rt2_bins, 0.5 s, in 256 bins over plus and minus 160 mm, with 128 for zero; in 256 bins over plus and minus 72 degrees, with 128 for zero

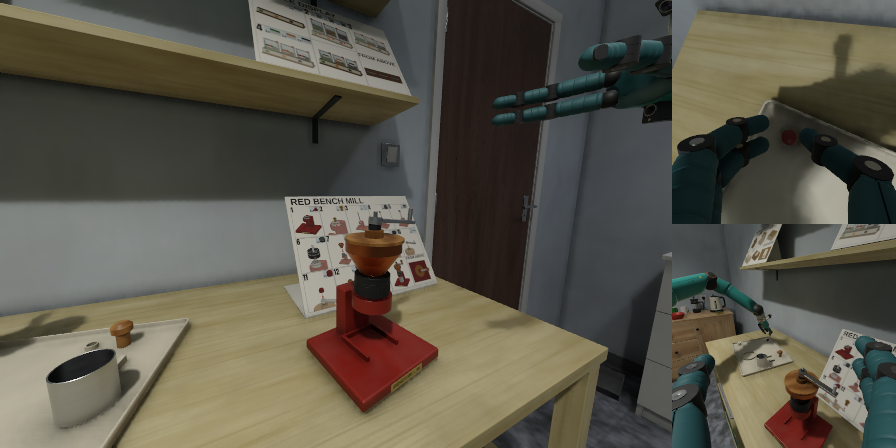R 488 -193 387, 11 99 -7, 99 -10 6, 126, tips 0 -75 146, 12 74 147, -12 74 147. L 456 661 73, 23 47 -85, 67 -71 -21, 27, tips 0 23 145, 12 -22 146, -12 -21 146. Base. Camera 201 9 274, 99 9 -14, 9 -100 0

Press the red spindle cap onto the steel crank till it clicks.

0 128 128 128 128 128 128 0 128 128 128 128 128 128 128 128 128 127 131 108 128 128 128 199 128 128 128 128 128 128 128 128 128 128 128 128
